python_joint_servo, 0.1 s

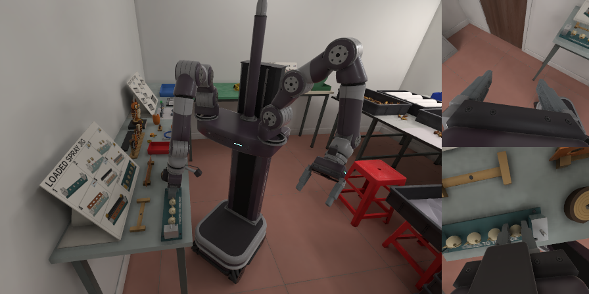R joints -25 40 25 92 -28 24 95, 446 -52 35, 11 -16 -98, -70 -72 4, 26. L joints 82 22 14 131 76 50 7, 261 435 182, 73 -13 -67, -29 -95 -13, 94. Torso joints 707. Base. Camera 867 476 650, -71 -49 -51, -59 81 4
right.servo_j([-0.443, 0.690, 0.442, 1.601, -0.490, 0.416, 1.662])
right.gripper.move(0.026)
left.servo_j([1.439, 0.376, 0.248, 2.285, 1.332, 0.874, 0.121])
left.gripper.move(0.094)
torso.move(0.707)
base.move(0.000, 0.000, 0.000)

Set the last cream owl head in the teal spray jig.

right.servo_j([-0.444, 0.689, 0.442, 1.602, -0.489, 0.418, 1.662])
right.gripper.move(0.041)
